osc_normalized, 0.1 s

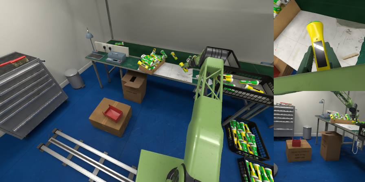R 1247 -115 843, 59 33 -74, 45 -89 -4, 35. Base. Camera 18 212 1597, 67 15 -73, 22 -98 0

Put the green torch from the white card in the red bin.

[-0.127, 0.029, 0.057, 0.029, -0.002, 0.009, 0.54, 0.000, 0.000, 0.000]
